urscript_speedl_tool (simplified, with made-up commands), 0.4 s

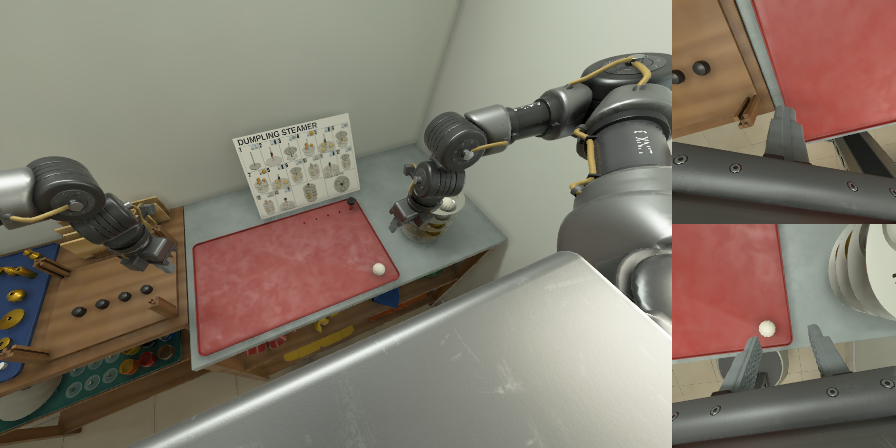R 182 535 384, -9 98 18, 90 -1 44, 52. L -423 559 264, 0 100 0, 99 0 -14, 0. Base. Head -22 54. Camera 746, 0 81 58, 100 0 0

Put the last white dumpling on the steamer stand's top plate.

right: speedl(in_tool([-0.078, -0.095, 0.210, 0.08, 0.02, -0.30]), a=5)
right: rq_move(133)
left: speedl(in_tool([0.000, 0.000, 0.000, 0.00, 0.00, 0.00]), a=5)
left: rq_move(254)
set_base([0.000, 0.000, 0.000])
set_head([0.00, 0.00])
